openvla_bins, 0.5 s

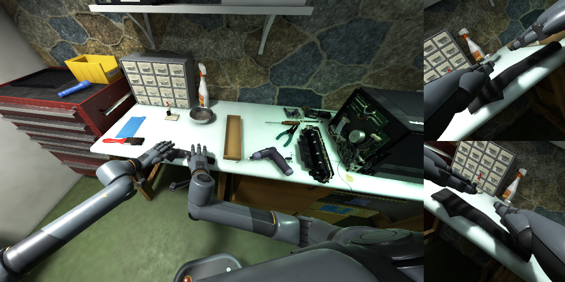R -78 122 639, -17 40 90, 2 -91 41, 28, tips 59 103 74, 33 143 97, 6 153 101, -22 144 97. L -221 107 657, 27 45 85, -33 87 -36, 28, tips 58 -103 74, 33 -143 96, 6 -153 102, -22 -144 96. Base. Head -11 46. Camera 1355, 0 -70 -72

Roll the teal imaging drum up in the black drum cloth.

128 146 146 128 128 128 74 128 128 128 128 128 128 128 128 128 128 128 128 128 146 146 128 128 128 76 128 128 128 128 128 128 128 128 128 128 128 128 128 128 128 128 128
